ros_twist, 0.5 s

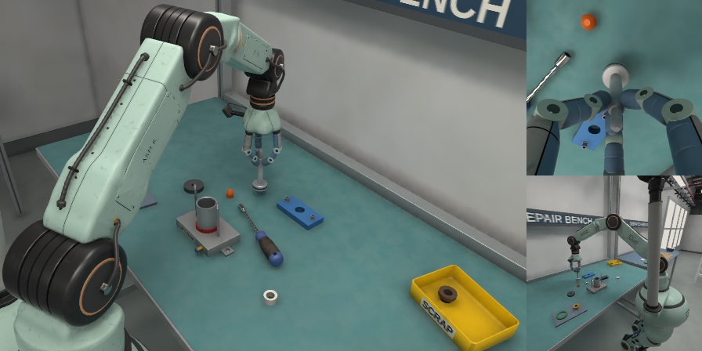R 539 231 972, -1 0 -100, 100 -4 -1, 11, tips 0 -12 146, 13 8 146, -11 6 146. Base. Camera -145 -513 1591, 57 61 -55, 74 -67 3

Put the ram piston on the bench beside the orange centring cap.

twist: {linear: {x: 0.009, y: 0.003, z: -0.040}, angular: {x: 0.00, y: -0.01, z: 0.00}}
gripper: {position: 0.000}
thumb: {thumb_x: 0.000, thumb_y: 0.000, thumb_z: 0.000}
index: {index_x: 0.000, index_y: 0.000, index_z: 0.000}
middle: {middle_x: 0.000, middle_y: 0.000, middle_z: 0.000}
cmd_vel: {linear: {x: 0.000, y: 0.000}, angular: {z: 0.000}}
